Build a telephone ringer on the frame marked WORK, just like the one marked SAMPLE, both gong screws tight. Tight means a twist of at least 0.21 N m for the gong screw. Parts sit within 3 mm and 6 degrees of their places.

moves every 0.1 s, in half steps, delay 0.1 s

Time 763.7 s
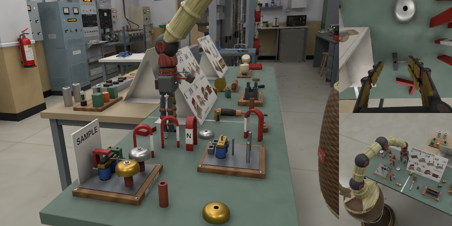C518 R496592505500600500474500403067e564451468

R502508498
hold
hold
hold
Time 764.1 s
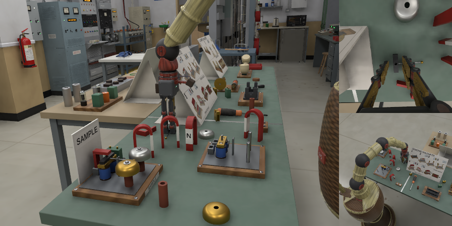C518 R496595505500600500474500403036e563452468

R502498498500500500490
R502498498500500500490
R502498498500500500490
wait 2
R504498497500500500467
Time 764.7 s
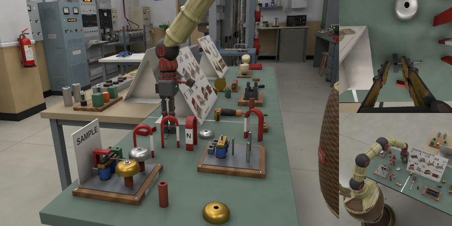C518 R496595505500600500474500403029e563453468

hold
hold
hold
hold
hold
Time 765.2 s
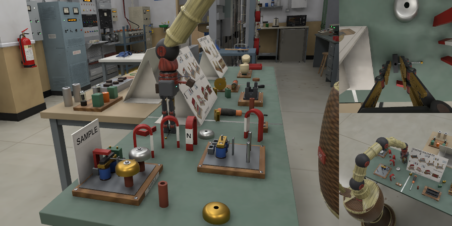C518 R496595505500600500474500403024e563452468

hold
hold
hold
hold
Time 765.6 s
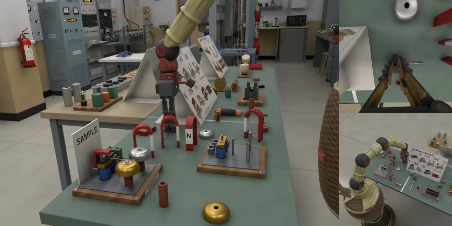C518 R496595505500600500474500403014e563452468

hold
R502486498
R502472498500498500500
R502456498500492500500
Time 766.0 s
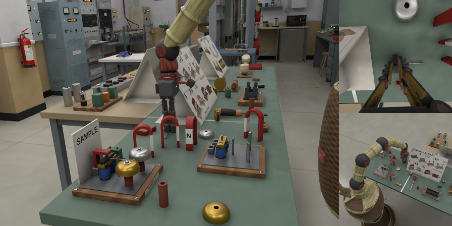C518 R496595505500600500474500403013e563452468

R502442498500484500500
R502422498500472500500
R501400496500462500500
R513388481500452498500
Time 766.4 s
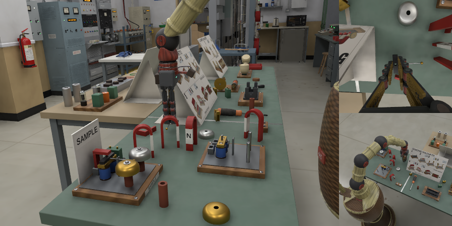C518 R496584505500600500484500401013e566445467

R524386465500448498500
R542410435500444498500
R555438409500444498500
R564470393500444498500
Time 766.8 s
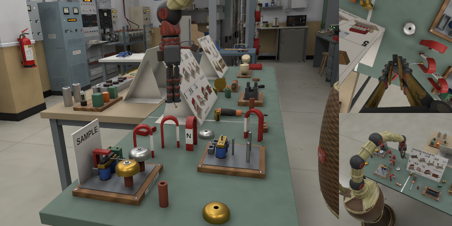C518 R499565501500600500514500401013e575430460

R566484391498446498500
R570496388498444498500
R570498388498444498500
R570498388498444498500
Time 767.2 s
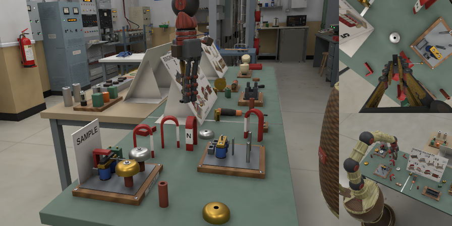C518 R513560477500600500555500416013e585420448

R570500390498446498500
R568506393498446498500
R564518400498446500500
R548538425498452500500
